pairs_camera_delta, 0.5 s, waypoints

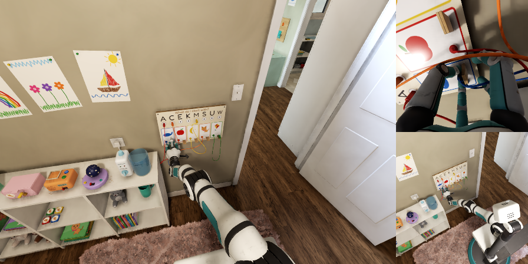R -193 88 1232, -20 -63 75, -93 36 5, 33, tips 0 -15 147, 42 -14 147, 26 36 147, -9 12 148, -48 -16 146. Base. Head -12 40. Camera 1667, 0 -77 -64

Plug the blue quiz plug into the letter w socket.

position x=+0 y=-23 z=-19 rotation rx=+0.3 ry=+0.3 rz=+0.3 grip=-8 thumb thumb_x=+0 thumb_y=+1 thumb_z=-1 index index_x=-9 index_y=+3 index_z=+0 middle middle_x=-5 middle_y=-7 middle_z=+0 ring ring_x=+2 ring_y=-2 ring_z=-2 little little_x=+8 little_y=+3 little_z=+0 | base forward=+0 left=+0 turn_left=+0.0
